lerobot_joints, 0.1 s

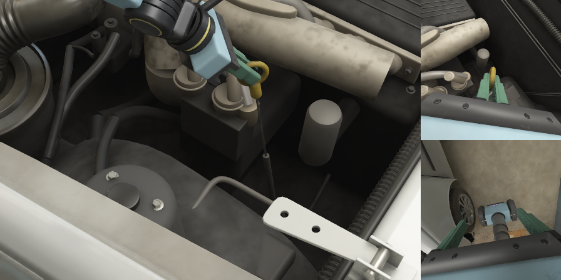R joints 103 12 -85 89 -77 97 -102, 422 6 1098, 0 0 -100, 0 -100 0, 110. L joints -2 109 -51 79 97 -8 43, 316 799 928, 48 45 -75, 73 -68 7, 9. Torso joints 289. Camera 652 181 1736, -32 49 -82, 82 57 2
{"right_j1.pos": 102.9, "right_j2.pos": 11.9, "right_j3.pos": -85.3, "right_j4.pos": 88.6, "right_j5.pos": -77.5, "right_j6.pos": 97.5, "right_j7.pos": -101.9, "right_grip.pos": 100, "left_j1.pos": -2.0, "left_j2.pos": 109.3, "left_j3.pos": -51.1, "left_j4.pos": 78.8, "left_j5.pos": 97.3, "left_j6.pos": -7.6, "left_j7.pos": 43.1, "left_grip.pos": 8, "t1.pos": 288.9}

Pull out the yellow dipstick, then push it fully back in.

{"right_j1.pos": 102.9, "right_j2.pos": 11.8, "right_j3.pos": -85.3, "right_j4.pos": 88.6, "right_j5.pos": -77.5, "right_j6.pos": 97.5, "right_j7.pos": -101.9, "right_grip.pos": 100, "left_j1.pos": 2.2, "left_j2.pos": 110.9, "left_j3.pos": -53.3, "left_j4.pos": 79.9, "left_j5.pos": 100.5, "left_j6.pos": -9.3, "left_j7.pos": 39.4, "left_grip.pos": 0, "t1.pos": 289.0}
